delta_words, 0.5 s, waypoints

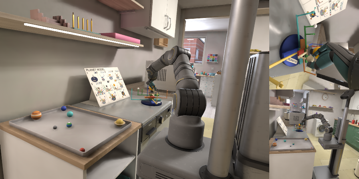R 161 218 1222, 53 81 27, -46 0 89, 10, tips 14 23 104, 13 53 106, 6 38 52. Base. Camera 348, 1 18 98, 100 -5 0

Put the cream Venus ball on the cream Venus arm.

R down 1 open 4t500497500i500503500m500500500 B500500500
